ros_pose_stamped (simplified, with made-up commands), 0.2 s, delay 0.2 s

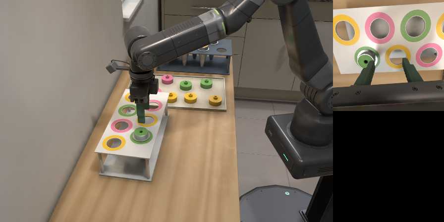R 642 -9 146, 0 0 -100, -29 -96 0, 58. Base. Camera 695 779 737, -12 -79 -60, -99 16 -1
pose: {position: {x: 0.6420, y: -0.0086, z: 0.1465}, orientation: {x: -0.989, y: 0.149, z: -0.001, w: 0.002}}
gripper: {position: 0.0581}
base: {forward: 0.0000, left: 0.0000, turn_left: 0.000}

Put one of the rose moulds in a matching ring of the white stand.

pose: {position: {x: 0.6130, y: -0.1054, z: 0.1464}, orientation: {x: -0.989, y: 0.149, z: 0.000, w: 0.001}}
